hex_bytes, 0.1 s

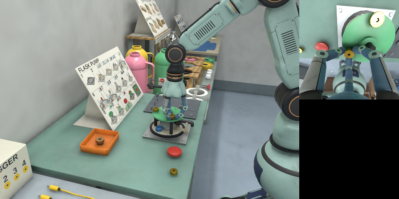R 95 466 886, -1 100 0, 68 0 73, 21, tips 0 -18 146, 16 9 146, -16 9 146. Base. Camera 568, 1 41 91, 100 -1 0

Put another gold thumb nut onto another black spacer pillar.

8057F58007F880AAE0F548007C081984E8268277B4827826800800800
